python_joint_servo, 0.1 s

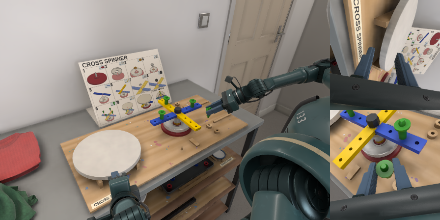R joints 91 53 -102 123 -133 35 48, 486 -76 112, 57 57 -59, 71 -71 -1, 29. L joints -47 50 38 128 -112 30 81, 402 401 68, 88 -21 -44, 42 -10 90, 38. Torso joints 336. Base. Camera 2 531 588, 67 -51 -54, -59 -81 3
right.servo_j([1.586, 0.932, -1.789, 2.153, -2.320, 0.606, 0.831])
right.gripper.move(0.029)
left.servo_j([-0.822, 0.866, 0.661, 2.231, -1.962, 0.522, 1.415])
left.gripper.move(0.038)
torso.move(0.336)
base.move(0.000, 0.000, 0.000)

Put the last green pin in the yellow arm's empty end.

right.servo_j([1.611, 0.822, -1.746, 2.145, -2.319, 0.695, 0.912])
right.gripper.move(0.000)
left.servo_j([-0.820, 0.863, 0.640, 2.220, -1.965, 0.505, 1.404])
torso.move(0.343)
